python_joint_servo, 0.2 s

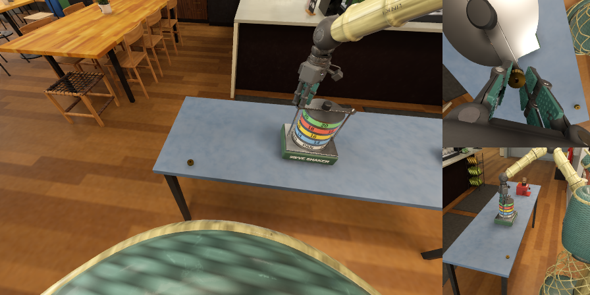R joints 139 19 26 98 141 54 164, 771 -167 272, 0 0 -100, -77 64 0, 25. Torso joints 657. Base. Camera 125 16 700, 62 13 -77, 21 -98 0
arm.servo_j([2.427, 0.339, 0.456, 1.718, 2.463, 0.949, 2.857])
arm.gripper.move(0.025)
torso.move(0.657)
base.move(0.000, 0.000, 0.000)

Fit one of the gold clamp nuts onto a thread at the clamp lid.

arm.servo_j([2.441, 0.292, 0.406, 1.713, 2.535, 0.925, 2.993])
arm.gripper.move(0.000)
torso.move(0.658)
